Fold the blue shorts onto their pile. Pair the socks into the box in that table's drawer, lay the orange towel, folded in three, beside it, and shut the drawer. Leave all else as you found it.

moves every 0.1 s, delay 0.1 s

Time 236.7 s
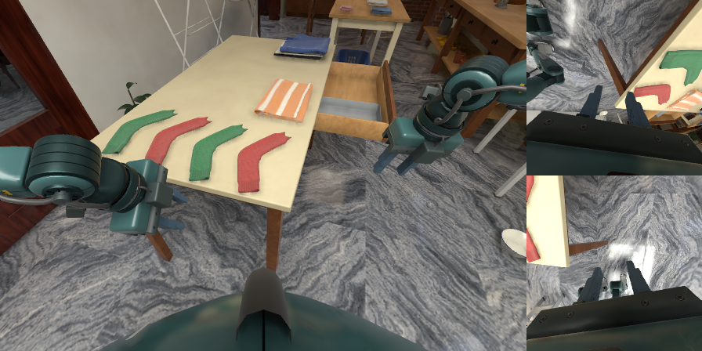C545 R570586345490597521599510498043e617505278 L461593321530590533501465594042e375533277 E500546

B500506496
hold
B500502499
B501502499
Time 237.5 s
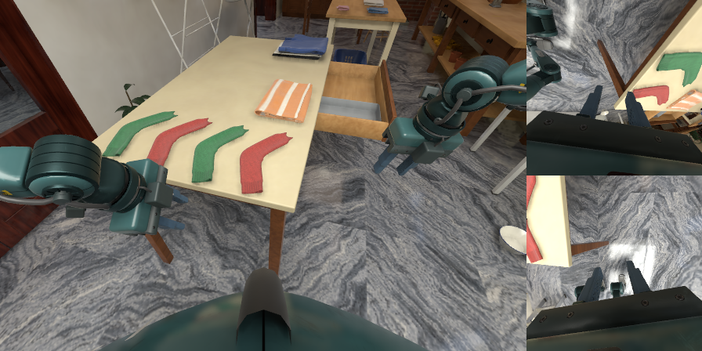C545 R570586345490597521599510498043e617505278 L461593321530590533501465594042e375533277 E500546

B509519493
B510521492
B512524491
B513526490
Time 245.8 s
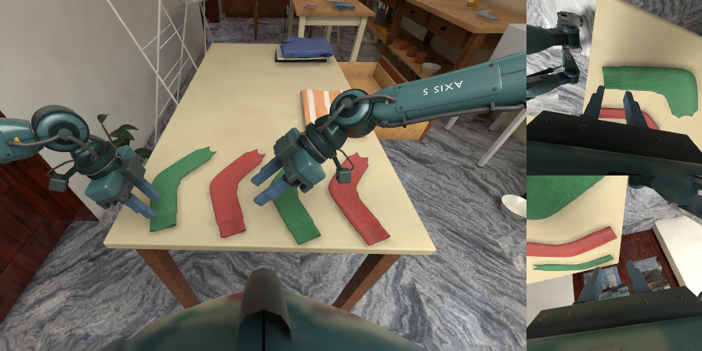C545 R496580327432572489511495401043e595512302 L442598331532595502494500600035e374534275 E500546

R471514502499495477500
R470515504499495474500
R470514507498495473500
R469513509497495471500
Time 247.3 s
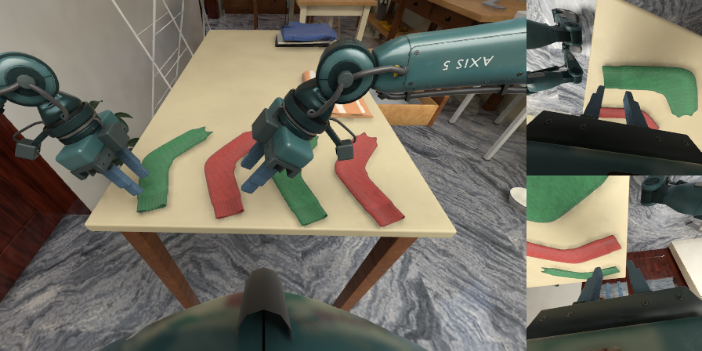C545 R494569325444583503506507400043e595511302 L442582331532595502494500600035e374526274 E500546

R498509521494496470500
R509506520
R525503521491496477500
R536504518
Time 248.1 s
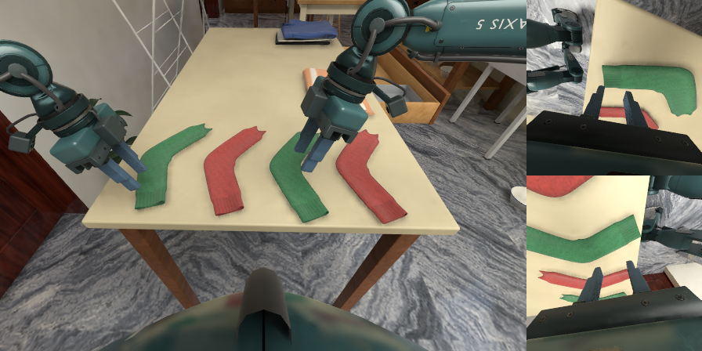C545 R526567334467594495510498401043e606510294 L442579331532595502494500600035e374526274 E500546

R562496495500499500500
R559493491501499500500e531482461
R556495488 Le502437509
R549493487501499499500e535557472 Le502440509
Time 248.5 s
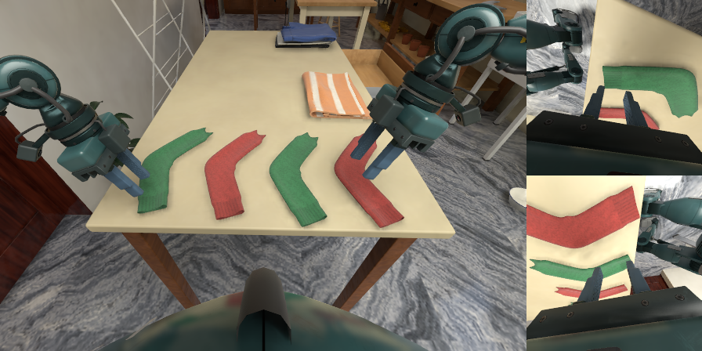C545 R552570330466594495512499401043e619510277 L442584331532595502494500600035e374527274 E500546

R542495486501499498500e531557476 Le502444509
R543494487501500498500e524531472 Le502443509
R533493488501500499500e515502475 Le502443509
R518495492e508493485 Le502443509
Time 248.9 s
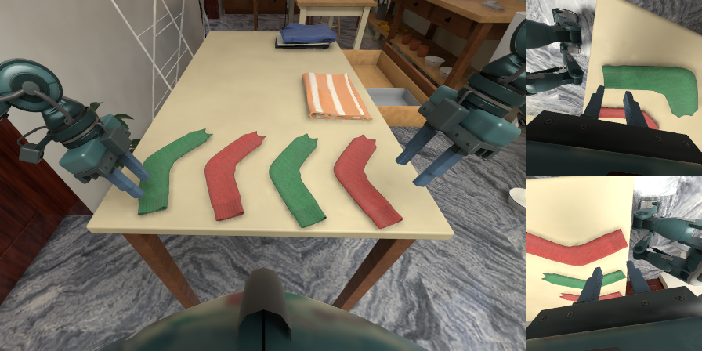C545 R566568325467594496513500401043e628523269 L442584331532595502494500600035e373527274 E500546

R510498495e506495493 Le502443509
R504499498e504497499 Le502443509
Re503498502 Le502443509
R500500500500500499500 Le502443509
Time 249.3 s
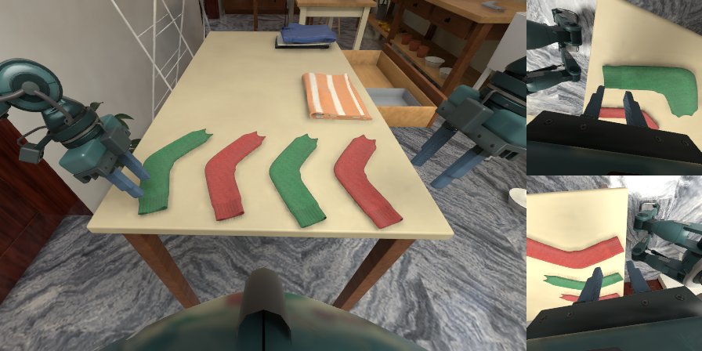C545 R570566323467594496513500401043e630521264 L442584331532595502494500600035e374527274 E500546

Le502443509
Le502443509
Le502443509
Le502443509
Le502443509
Le502443509
R499500501 Le502443509
R498500501 Le502443509
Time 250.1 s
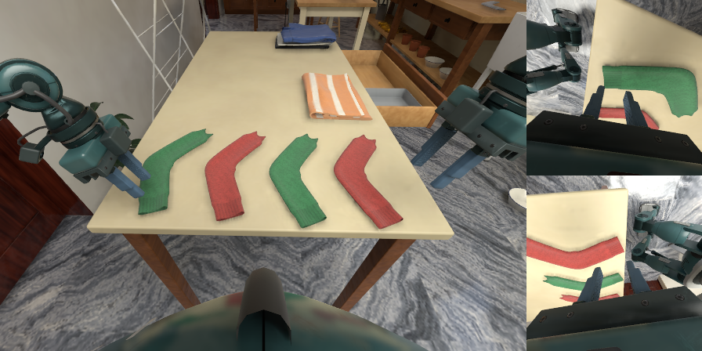C545 R570566323468595496513500401043e629521264 L442584331532595502494500600035e374527274 E500546

Le502443509
Re503501503 Le502443509
Le502443509
Le502443509
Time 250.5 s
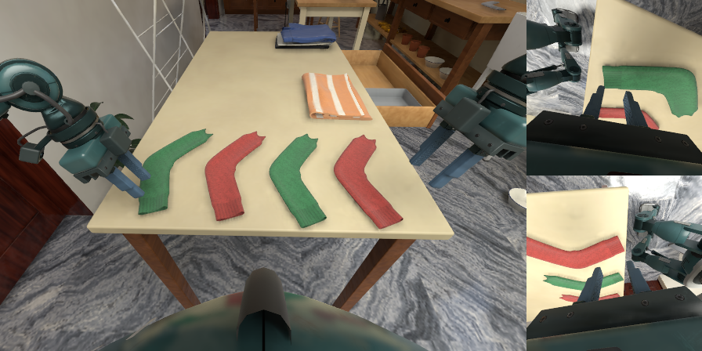C545 R569567323468595496513500401043e629522264 L442584331532595502494500600035e374527274 E500546

Le502443509
Le502443509
Le502443509
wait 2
L500501500
R500501501
Re500496500 L500501500e500496500
R500501500e501492500 Le500492501
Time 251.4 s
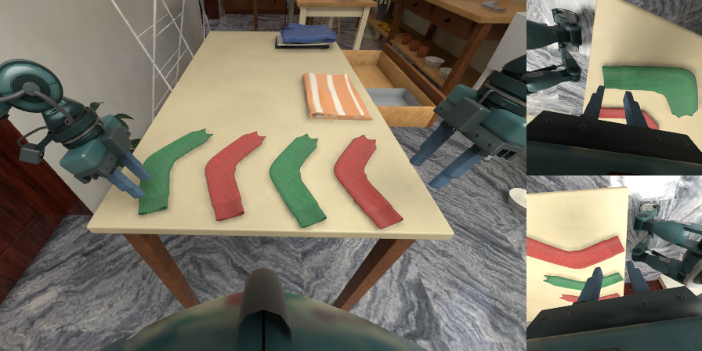C545 R569567323468595496513500401043e629521264 L442584331532595502494500600035e374527274 E500546

Re501490499 Le500490501
Re501489499 Le500489501
Re501488500 L500501500e500488501
Re501485500 Le500485502
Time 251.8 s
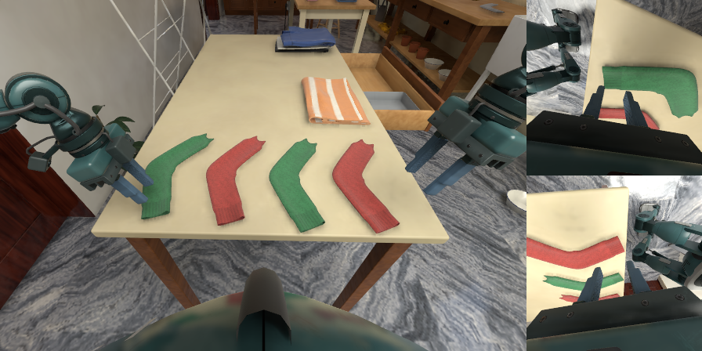C545 R569572323468595496513500401043e630523264 L442589331532595502494500600035e374528275 E500546

R500501499e501485500 Le501485502
Re501486500 Le501487502
Re501486501 Le501487503
R500499500e500484501 L500500500e501485503
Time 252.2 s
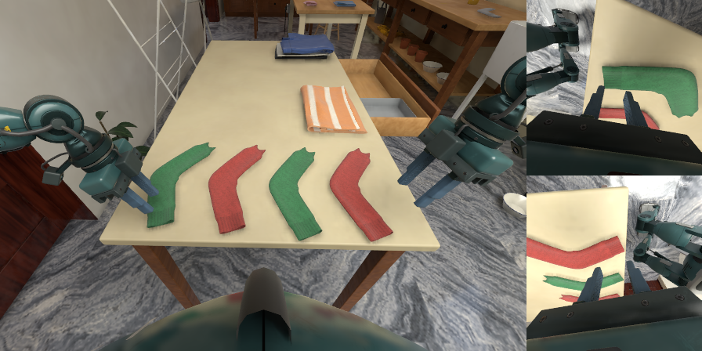C545 R569581323468595496513500401043e630524265 L442599331532595502494500600035e374531276 E500546

Re500485501 Le501486503
Re500489501 L499499501e501490502
Re500492500 Le500492502
Re500495500 Le500496501
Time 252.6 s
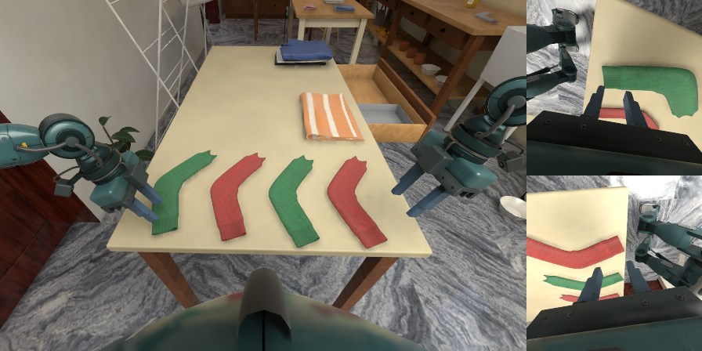C545 R569588323468595496513500401043e630526265 L442605331532595502494500600035e375532277 E500546

hold
hold
hold
R504499495
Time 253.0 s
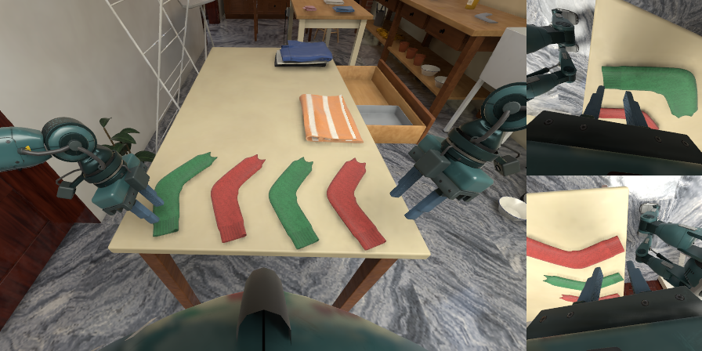C545 R569589323468595496513500401043e630526265 L442606331532595502494500600035e375533277 E500546

R508499489500500500497e506499485
R513501483e507500479
R517503479500501500495e508505473
R521505474e510514463
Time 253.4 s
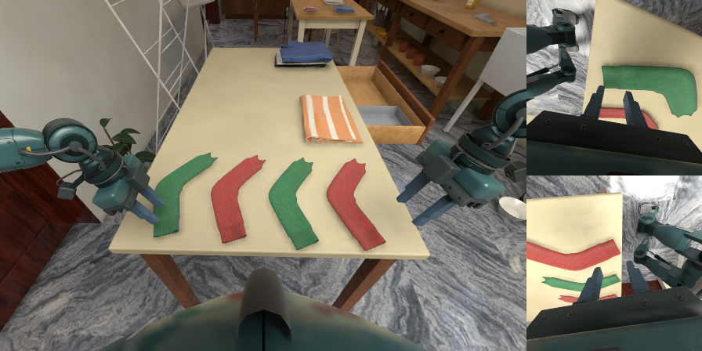C545 R573590318468595496513500401043e633528257 L442607331532595502494500600035e375533277 E500546

R522506469500501500500e509523458
R521509467500501500500e506531455
R519511467e501537455
R516512469499501500500e497540459
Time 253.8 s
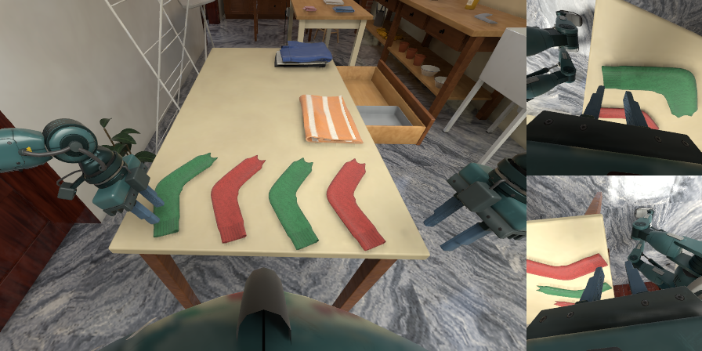C545 R582593305467594497511501401038e635541238 L442606331532595502494500600035e375533277 E500546

R513514470499501500500e493538460
R512518469500501499497e489533459
R511521470500501499500e485532461
R509522474e483530467
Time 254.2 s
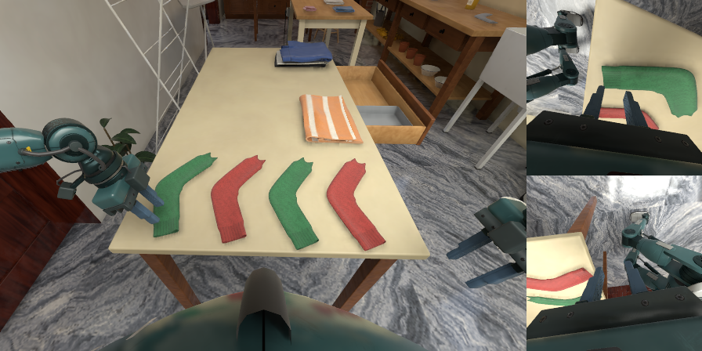C545 R587600292467594498509501400035e630556220 L442606331532595502494500600035e375533277 E500546

R506520479499501500500e485522473
R503517484
R502512489
R501506494
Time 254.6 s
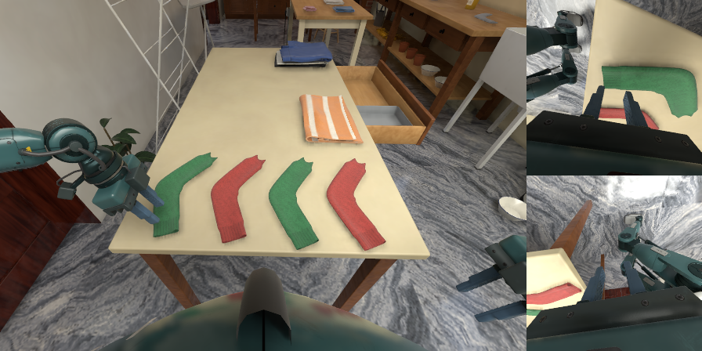C545 R589607284467594497508500400035e625562212 L442606331532595502494500600035e375533277 E500546

hold
hold
hold
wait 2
R502500500
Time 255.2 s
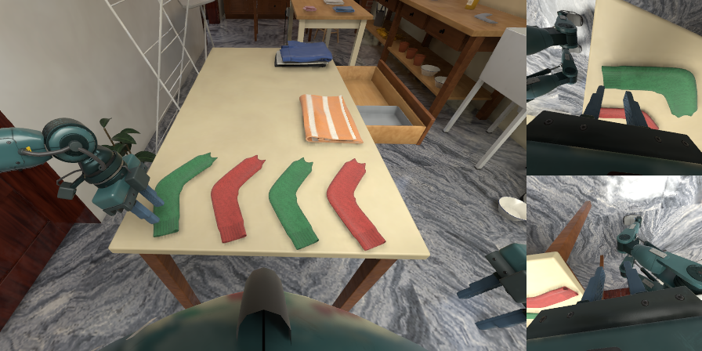C545 R590609282467594497508500400035e624563211 L442606331532595502494500600035e375533277 E500546

hold
hold
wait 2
R499500501
R497500503
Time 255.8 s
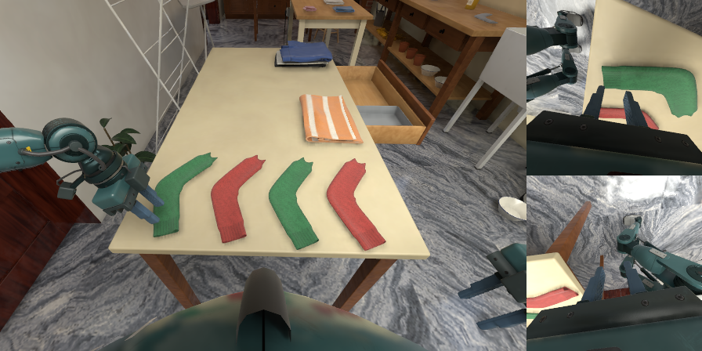C545 R590609282467594497508500400035e624563211 L442606331532595502494500600035e375533277 E500546

R496500505501501501500e498507505
R494500507501501503500e497511505
R492500509e498512509
R490500511500500503500e500510513
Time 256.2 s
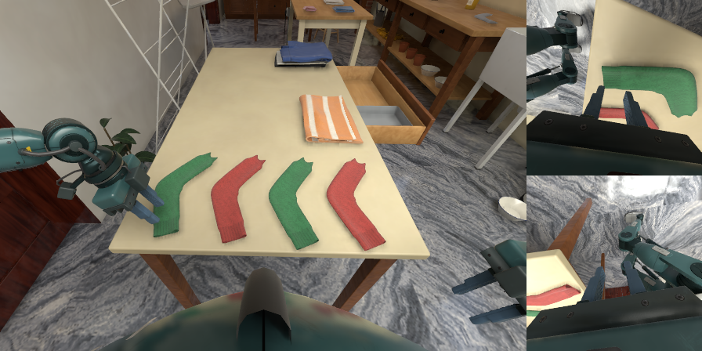C545 R588609285465594498507501400035e624565212 L442606331532595502494500600035e375533277 E500546

R489500513500500504500e500511515
R488500515500500504500e500512517
R486499517501500504500e499513519
R485497518501500504500e499512521
